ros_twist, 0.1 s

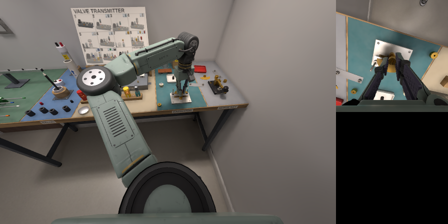R 735 -84 69, 0 0 -100, -36 93 0, 18. Base. Camera 233 -1 482, 64 -1 -76, -1 -100 0

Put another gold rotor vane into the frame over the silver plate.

twist: {linear: {x: -0.001, y: -0.001, z: -0.028}, angular: {x: 0.00, y: 0.00, z: 0.00}}
gripper: {position: 0.000}
cmd_vel: {linear: {x: 0.000, y: 0.000}, angular: {z: 0.00}}
